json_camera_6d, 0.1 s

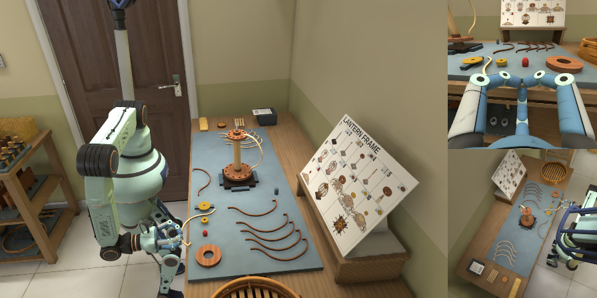R -151 317 1081, 98 -13 12, 17 86 -47, 7, tips 0 -11 131, 10 4 131, -12 6 133. Base. Camera 851, -5 -85 -52
{"arm": {"position": [-0.151, 0.317, 1.081], "rotation": [0.043, -0.487, -0.872, 0.170, 0.864, -0.474], "gripper": 0.007, "thumb": [0.000, -0.011, 0.131], "index": [0.010, 0.004, 0.131], "middle": [-0.012, 0.006, 0.133]}, "base": [0.000, 0.000, 0.000]}

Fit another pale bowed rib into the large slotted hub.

{"arm": {"position": [-0.151, 0.317, 1.081], "rotation": [0.043, -0.487, -0.872, 0.170, 0.864, -0.474], "gripper": 0.000, "thumb": [0.000, -0.007, 0.129], "index": [0.003, 0.003, 0.127], "middle": [-0.001, 0.000, 0.125]}, "base": [0.000, 0.000, 0.000]}
